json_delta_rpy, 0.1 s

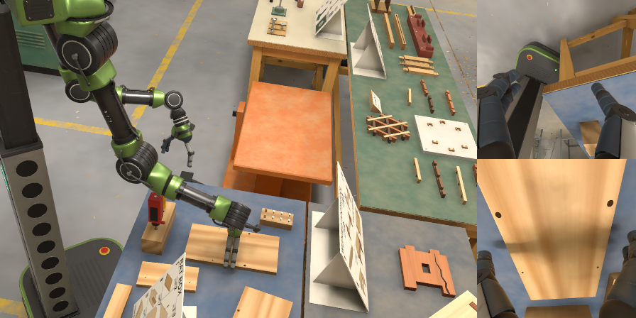R 430 -489 804, -1 0 -100, -64 -77 0, 126, tips 0 -103 127, 12 101 130, -12 101 130. L 453 -14 844, -19 -5 -98, 38 -92 -3, 112, tips 0 65 146, 12 -64 146, -12 -64 146. Base. Camera -243 -1361 2108, 46 62 -64, 84 -53 9

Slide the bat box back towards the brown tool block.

{"right": {"position": {"x": -0.5, "y": 0.1, "z": -4.6}}, "left": {"grip": 0.89}}
